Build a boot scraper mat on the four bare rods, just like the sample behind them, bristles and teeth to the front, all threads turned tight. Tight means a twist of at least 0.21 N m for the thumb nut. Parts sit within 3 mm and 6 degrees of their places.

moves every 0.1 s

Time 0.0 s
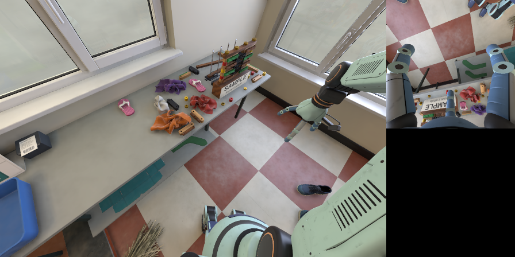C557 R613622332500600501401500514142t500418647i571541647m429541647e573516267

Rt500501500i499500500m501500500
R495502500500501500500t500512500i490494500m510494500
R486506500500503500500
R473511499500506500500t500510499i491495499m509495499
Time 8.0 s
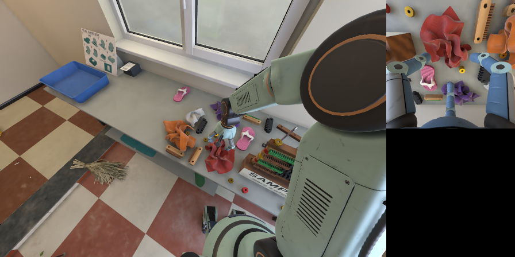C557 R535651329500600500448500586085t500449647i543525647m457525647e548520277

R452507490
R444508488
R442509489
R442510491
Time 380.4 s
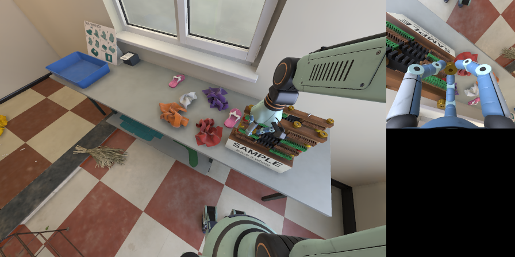C557 R563609322498600503408497538022t500481646i517509646m483510646e556506244

R535453519500488499500
R541463521500487499500i491494496m509494496
R548473522501487500500
R553485522501488500500
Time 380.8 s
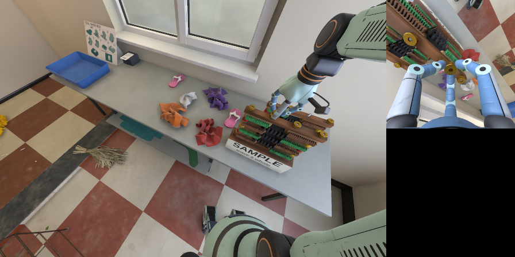C557 R582594330497600504402496520022t500481646i517509646m483510646e558507247

R556494521501488499500
R557503521501488499500
R556510522501488499500
R555517522501489499500
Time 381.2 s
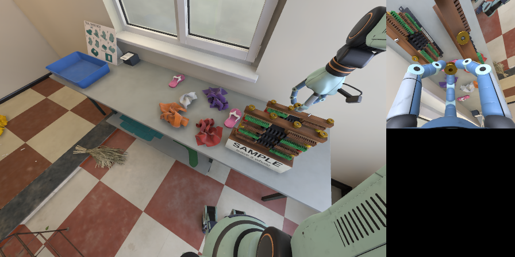C557 R606596339497600504400497502022t500481646i517509646m483510646e567512260

R553522522501490499500
R552526522502490499500
R552527522502491499500
R552528522501492499500
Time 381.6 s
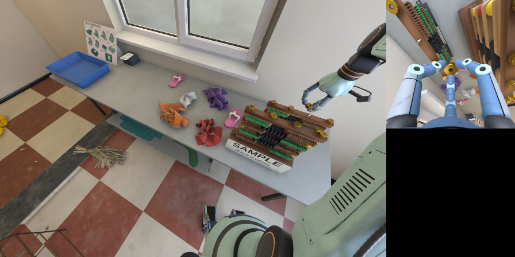C557 R629606349496600505401497487022t500481646i517509646m483510646e581523274

R551528522501493499500
R546526520501495499500
R538521517501496499500
R526515512
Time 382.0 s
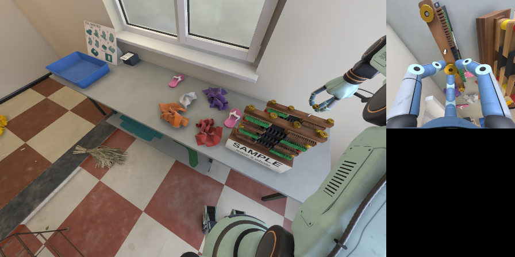C557 R647616356496600505402497480022t500481646i517509646m483510646e595540285

R515510507501499499500
R507504503
R502501501
hold
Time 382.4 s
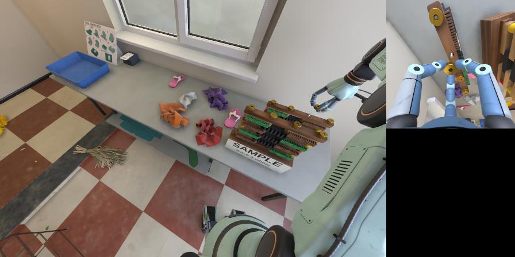C557 R651618358497600505402498479022t500481646i517509646m483510646e598544287

hold
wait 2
R499500501
hold
hold
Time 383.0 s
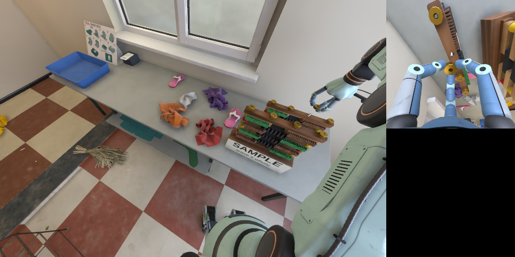C557 R650618358497600506402498479022t500481646i517509646m483510646e598544287

hold
R501507499
R501515497499500500500
R501518498
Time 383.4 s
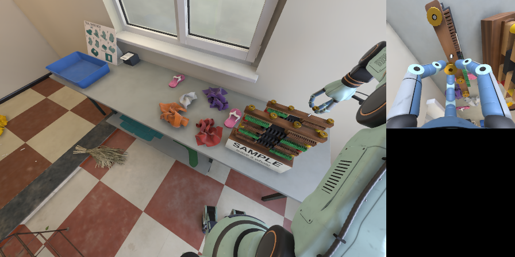C557 R650621357497600505402498479022t500481646i517509646m483510646e599545287

R500515499
R499511499
R500507500500501500500
R500504500i490495495m508493495
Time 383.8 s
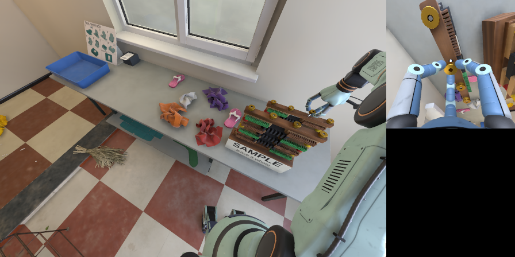C557 R650627357497600505402498480022t500481646i517509646m483510646e599546288

R500503500
R500503500
R500503500
hold
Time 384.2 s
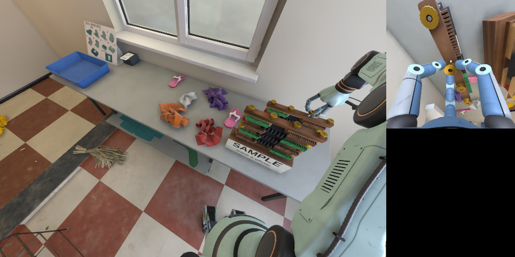C557 R650627357497600505402498480022t500481646i516509646m482509645e599546288

Ri492495497m509495496
hold
hold
R500498500
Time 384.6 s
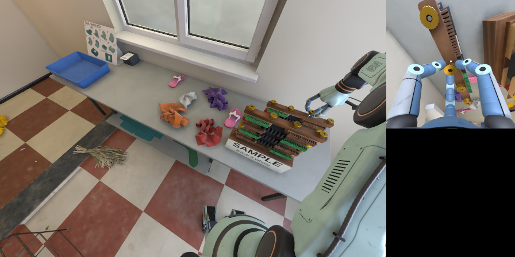C557 R650627357497600505402498480022t500481646i517509646m483509645e599546288

R500494500
R500488500500500499500
R500484499
R499484499501500498500
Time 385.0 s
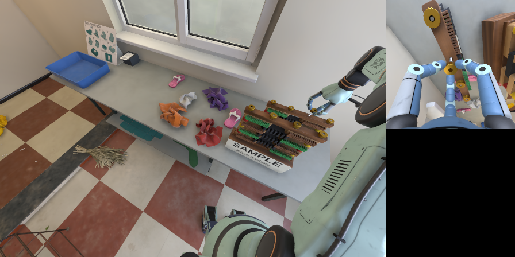C557 R650623357498600505402499480022t500481646i517509646m483509645e598545287

R500486499501500497500
R500490499501500498500
R500494500
R500497500500500499500
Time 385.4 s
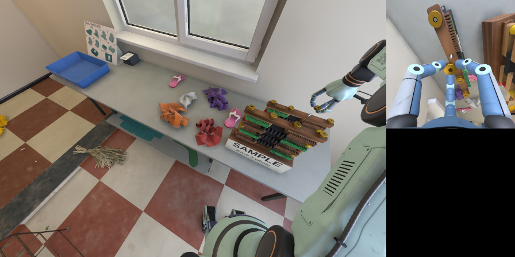C557 R650619357500600506402502480022t500481646i517509646m483509645e597541286

hold
hold
hold
R500508500499500501500
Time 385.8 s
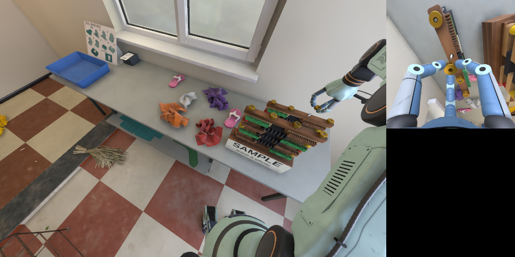C557 R650618357501600506402502480022t500481646i517509646m483509645e596541286

R500516501498500502500
R500518501498500502500
R500515501498500501500
R500511500499500501500
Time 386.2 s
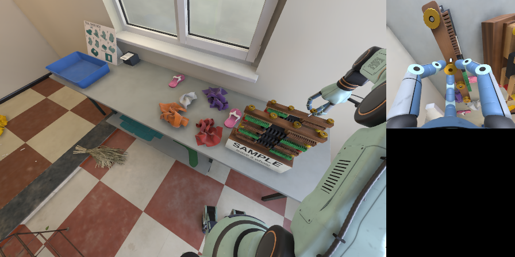C557 R650625357499600503402499480022t500481646i517509646m483509645e598545288

R500506500
R500504500
R500504500
R501503500
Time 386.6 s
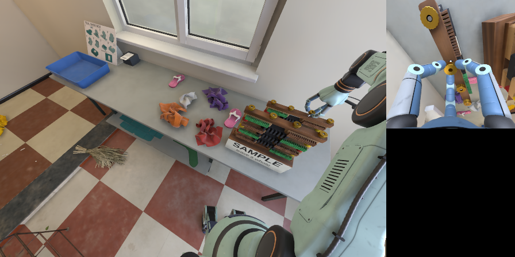C557 R650627357498600503402499480022t500481646i517509646m483509645e599546289

hold
R500501501i491494495
hold
R499500501
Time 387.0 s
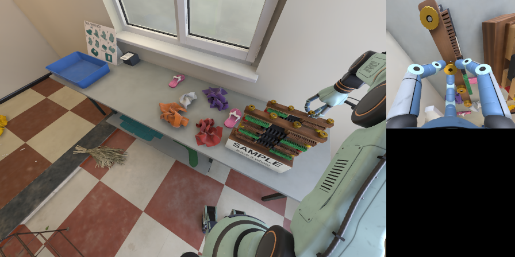C557 R650628357498600503402499480022t500481646i517509646m483509645e599547289

hold
R499500500
R499500499
hold
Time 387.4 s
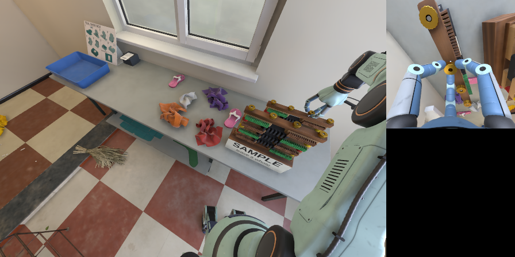C557 R650628357498600503402499480022t500481646i517508646m483509645e598546289

R500500499
R501500499
hold
R501499501
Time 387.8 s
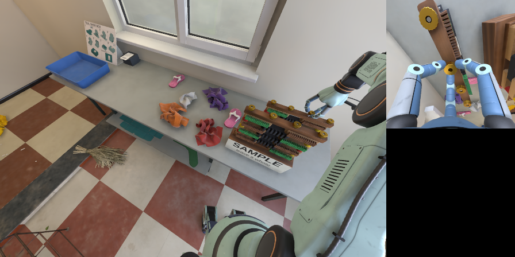C557 R650628357498600503402499480022t500481646i517508646m483509645e599546288

hold
R500501500
R499501500t500508497i490496496m507495497
hold
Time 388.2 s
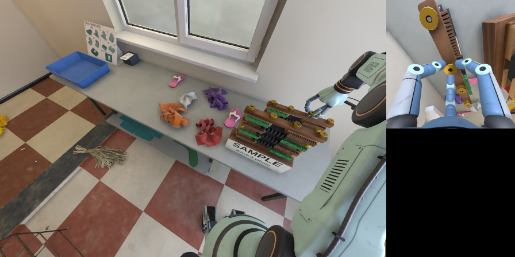C557 R650628357498600503402499480022t500481646i517509646m483509645e599546289

hold
hold
R500502500
R500503500
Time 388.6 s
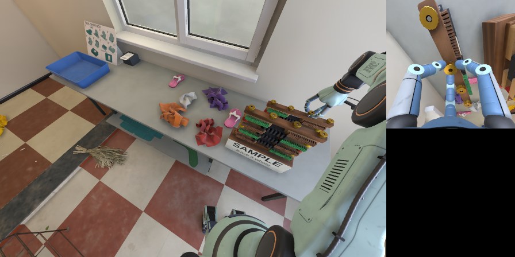C557 R650628357498600503402499480022t500481646i517509646m482509646e599546289

R500503500
R500503500500503500500
R500502500499522500500i491494496m509494496
R499501500498543500500
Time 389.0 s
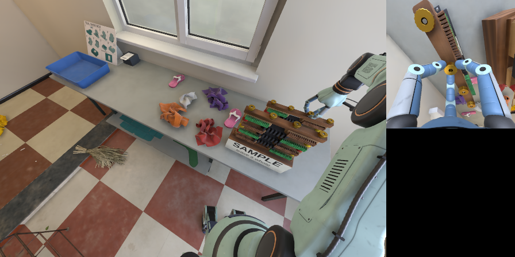C557 R650629357499600503400499494022t500481646i517509646m483510646e599547289

R499501501498553500500
R500501500499554500500
R500501500499553500500
R500501500498554500500
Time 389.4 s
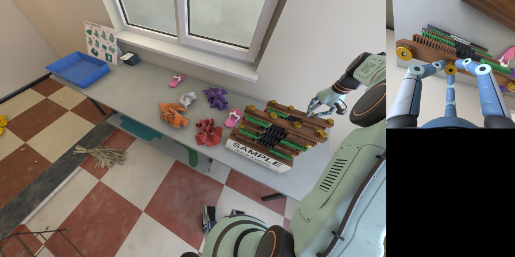C557 R650629357500600501427499568022t500481646i517508646m483510646e598547289

R500501500499554500500
R500501500500554499500
R500501500500555500500
R500501500500554500500
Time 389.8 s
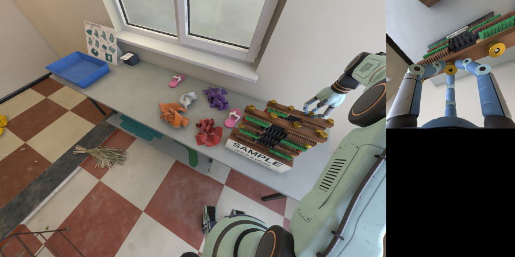C557 R650629357500600500501500600022t500481646i517508646m483510646e598547290

R500501500500554500500
R500501500500555500500
R500501500500554500500
R500501500500554500500i490496496m507493496
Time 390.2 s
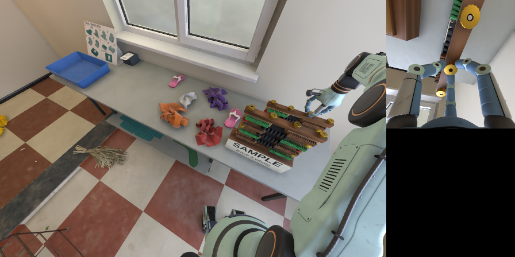C557 R650630357500600500573500568022t500481646i518508646m483510646e598547290

R500501500500555500500
R500501500500553500500
R500501500500554500500
R500501500500555499500
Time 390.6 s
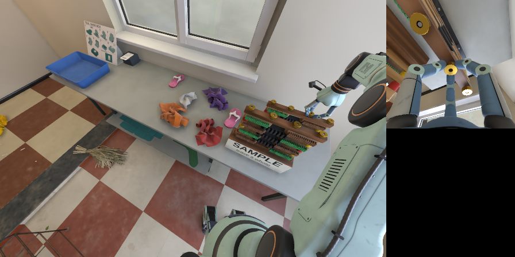C557 R650630357500600500600500493022t500481646i517509646m483510646e598547290

R500501500500555499500
R500501500500554500500
R500501500500554500500
R500501500500554500500
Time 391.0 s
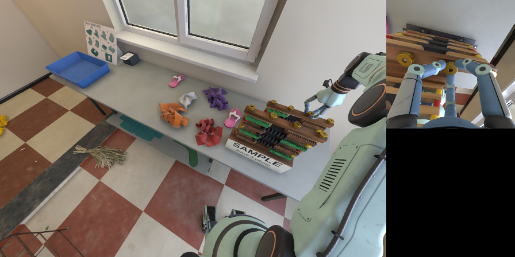C557 R650630357500600500562500422022t500481646i517509646m483509646e598547290

R500501500500554500500
R500501500500554500500
R500501500500554500500
R500501500499550500500t500506497i492497497m505495497
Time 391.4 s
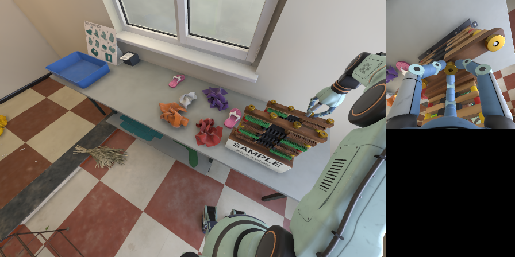C557 R650630357500600501485501401022t500481646i517509646m483509646e598547290

R500501500499532500500t500502499i497499499m502498499
Rt500499500i501501500m499501500
Rt500497500i503502500m497502500
Rt500496500i504502500m497502500
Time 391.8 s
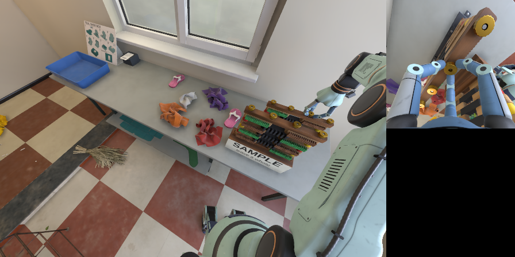C557 R650630357500600500458500409026t500479646i519510646m482510646e599548290

hold
Rt500498500i502501500
Rt500498500i501501500m499501500
Ri501501500
hold
Ri500501500
Rm499500500
hold
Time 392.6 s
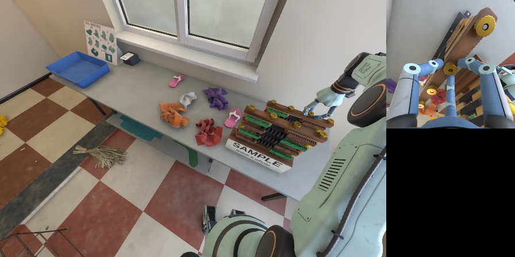C557 R650630357500600500458500409034t500475646i522512646m479512646e599548290

R500500500500496500500
R500500500500476500500
R500500500500454500500
R500500500500444500500
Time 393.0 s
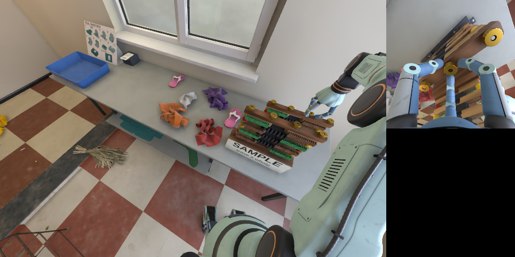C557 R650630357500600500493500400034t500475646i522512646m478512646e598548290

R500500500501441500500
R500500500500440501500
R500500500500441501500
R500500500500442500500
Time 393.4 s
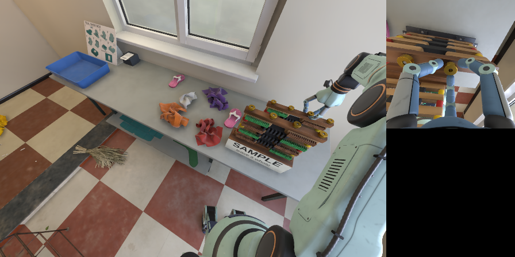C557 R650630357500600500574500432034t500475646i522513646m478512646e598548290

R500500500500441500500
R500500500500441501500
R500500500500441501500
R500500500500441500500
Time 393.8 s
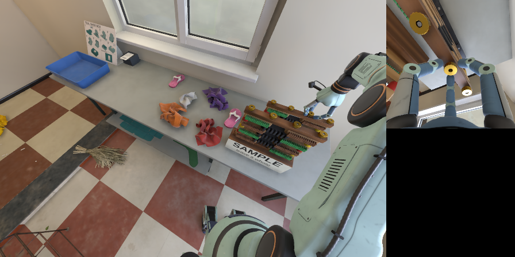C557 R650630357500600500599500515034t500475646i522513646m478512646e598548290

R500500500500441500500
R500500500500441501500
R500500500500442501500
R500500500500441500500
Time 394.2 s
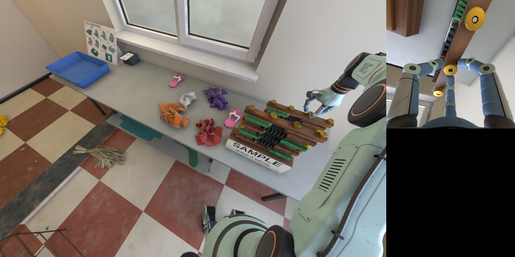C557 R650630357500600500550500586034t500475646i522513646m478512646e598548290

R500500500500441500500
R500500500500442500500
R500500500500441501500
R500500500500441501500
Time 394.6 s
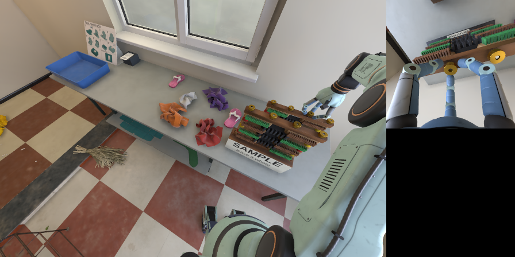C557 R650630357500600500475500597034t500475646i522513646m478512646e598548290

R500500500500441500500
R500500500500441500500
R500500500500441500500
R500500500500441500500
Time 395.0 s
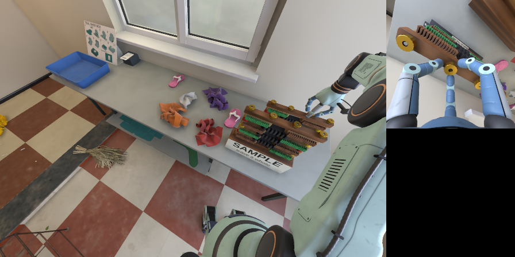C557 R650630357500600500405500530034t500475646i522513646m478512646e599548290

R500500500500441500500t500505500i495497500m504498500
R500500500500442500500t500502500i499499499m501500500
R500500500500446500500t500503499i494497498m505497498
R500500500500466500500t500504500i496498500m503498500
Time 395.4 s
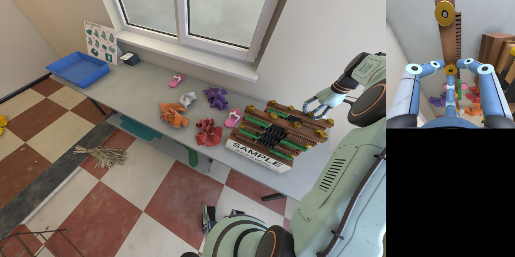C557 R650630357500600500415500447028t500478646i519511646m480511646e598548290

R500500500500488500500t500503501i498499501
Rt500503501i503501501m497502501
Rt500500499i498498498m502500499
R500501500500504500500t500504497i493495496m507497497
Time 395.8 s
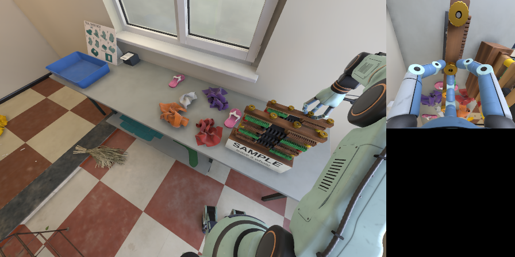C557 R650630357500600500422500438026t500480647i518511646m481511646e598548290

R500501500500525500500t500505497i491495496m509495496
R500500500500547500500t500506498
R500500500500556500500i491496497m507495497
R500500500500559500500t500506497i490496496m507494496
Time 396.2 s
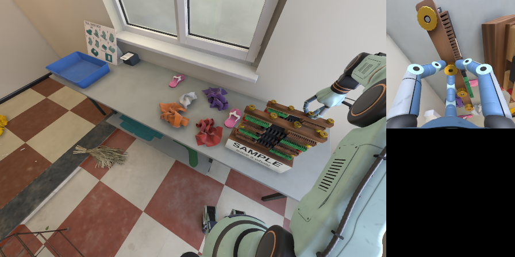C557 R650630357500600500402500481023t500481646i517509645m483510645e598548290

R500500500500559500500
R500500500500558499500
R500500500500559499500t500506498
R500500500500559500500
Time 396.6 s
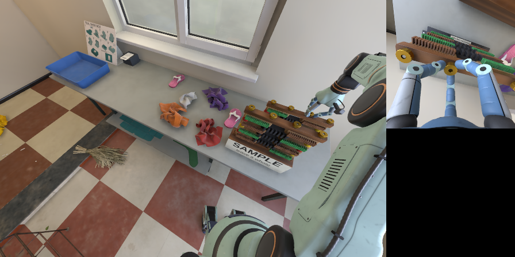C557 R650630357501600500432500573022t500481645i517509646m483510645e598547290

R500500500500558500500
R500500500500559500500
R500500500500559500500
R501500500500559500500
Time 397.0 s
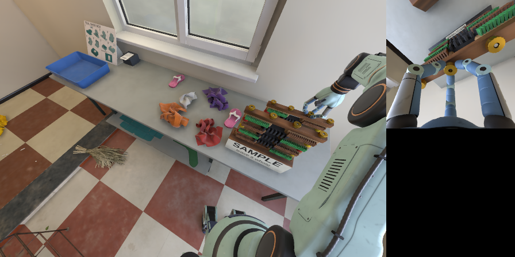C557 R650630357500600500514500599022t500481646i517509646m483510645e598548290

R501500500500559499500
R500500500500559499500
R500500500500559500500
R500500500500560500500
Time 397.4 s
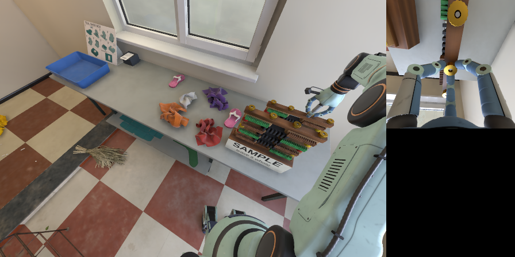C557 R650630357500600500586500552022t500481646i517509646m483510645e598548290

R500500500500559500500
R500500500500559499500m507494497
R500500500500558499500
R500500500500559500500
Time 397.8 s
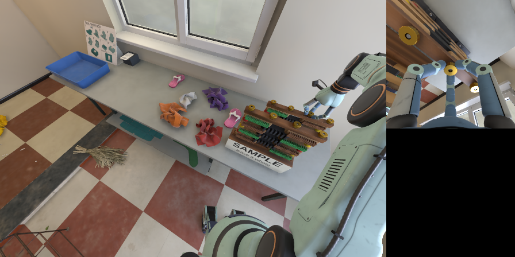C557 R650630357500600500594500465022t500481646i517509646m483510645e598548290

R500500499500559500500
R500500499500558499500
R500500500500558499500
R500500500500558500500
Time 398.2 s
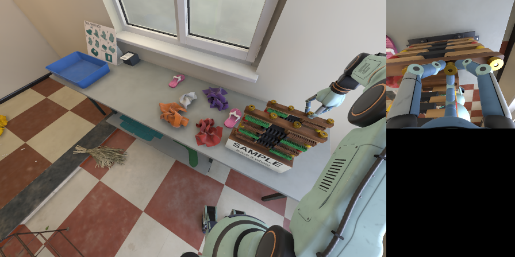C557 R650630357500600500532500405022t500481646i517509646m483509645e598548290

R500500500500559500500
R500500500500555500500t500505498i493497497m505495497
R500500500500534500500t500502499i498499499m502498499
Rt500499500i501501500m499501500
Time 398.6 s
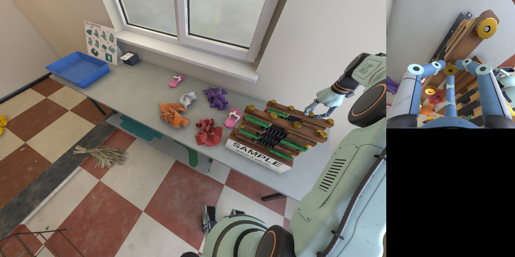C557 R650630357500600500460500408023t500480646i517509646m482510646e599548290

R500500500500502500500t500497500i503502500m497502500
Rt500497500
hold
Rt500498500i502501500
Ri502502501m499501501
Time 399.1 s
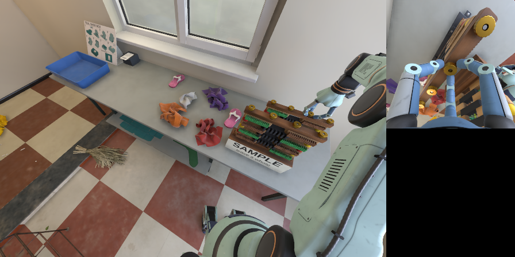C557 R650630357500600500458500409031t500476646i521511646m479512646e599548290

Rt500498501m499501501
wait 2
R500500500500475500500m499500500
R500500500500450500500
R500500500500442500500i501500500
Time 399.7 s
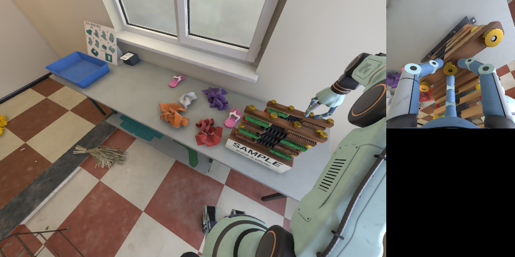C557 R650630357500600500494500400034t500475647i521512647m478512647e599548290

R500500500500441500500
R500500500500442500500
R499500500500441500500
R500500500500441501500
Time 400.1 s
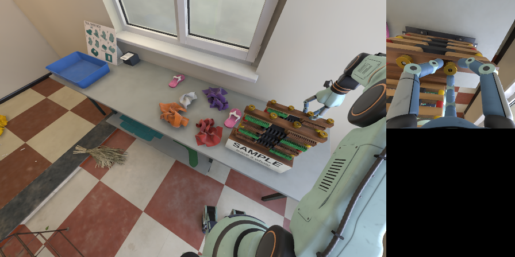C557 R650630357500600500573500432034t500475647i522512647m478512647e598547290

R500500500500441501500
R500500500500442500500
R500500500500441500500
R500500500500441501500
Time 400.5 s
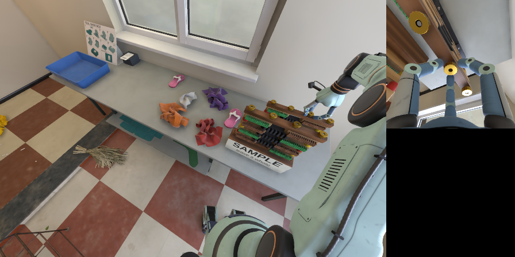C557 R650630357501600500600499504034t500475647i522512647m478512647e598548290

R500500500500441501500
R500500500500441500500
R500500500500441500500
R500500500500442501500
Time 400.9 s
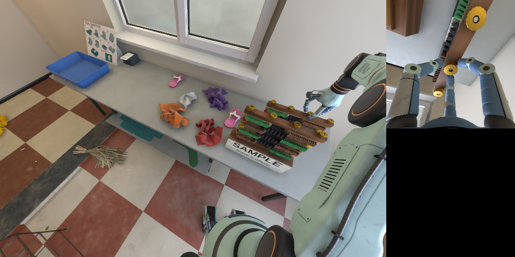C557 R650630357500600500550500587034t500475647i522512647m478512647e598547290

R500500500500441501500
R500500500500442500500
R500500500500441500500
R500500500500441500500
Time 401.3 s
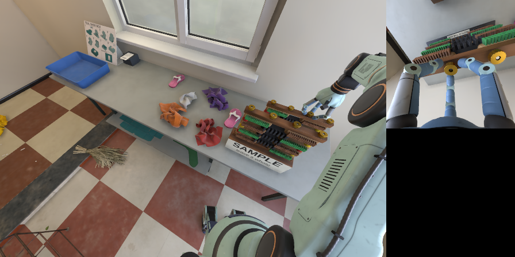C557 R650630357500600500463500593034t500475647i522512647m478512647e598548290

R500500500500441500500
R500500500500442500500
R500500501500441500500
R500500500500441500500
